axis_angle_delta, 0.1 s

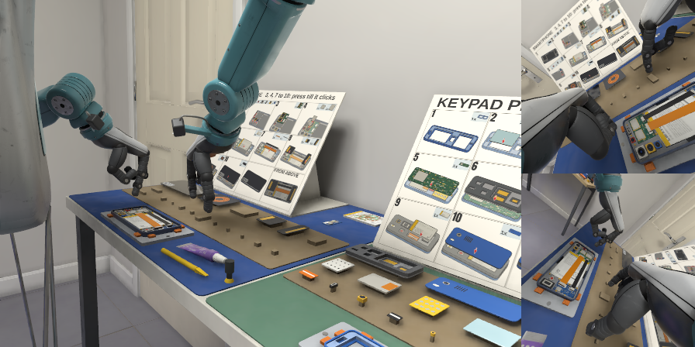R 406 -28 57, 1 2 -100, 23 97 2, 53, tips 16 2 124, 15 96 125, 6 44 74. L 345 143 44, 2 -10 -100, -98 -18 -1, 0, tips 22 -44 81, 17 -48 125, 6 -44 74. Base. Camera 24 -680 252, 61 77 -19, 78 -62 4

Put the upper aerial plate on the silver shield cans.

right position: 1.1 -0.5 0.0; rotation: -0.03 0.07 1.00 1.2; gripper: 3.8; thumb: 0.0 1.1 -1.4; index: 0.0 -1.2 -1.0; middle: 0.0 0.0 0.0
left position: -0.1 0.2 0.0; rotation: 0.00 -0.02 -1.00 2.2; thumb: -0.1 0.0 0.0; index: 0.0 0.0 0.0; middle: 0.0 0.0 0.0
base: 0.0 0.0 0.0
